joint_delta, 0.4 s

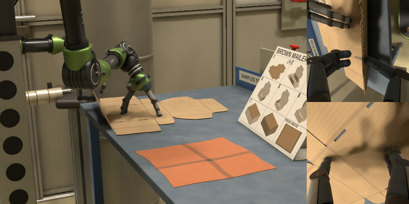R joints -51 2 96 -40 -99 -91, 379 34 16, 0 0 -100, -71 70 0, 126, tips 0 -75 146, 12 74 146, -12 74 146. L joints 2 -48 135 1 -86 -23, 259 190 60, 63 -24 -74, -69 27 -67, 29, tips 0 24 130, 12 -22 130, -12 -23 131. Torso joints 664. Base. Camera -243 -1759 536, 34 91 -25, 93 -36 -4

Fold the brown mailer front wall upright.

R494500490492502506491t500504501i500499500m500492503 L502497500500503497501t500500500i500500500m500500500 B500500500
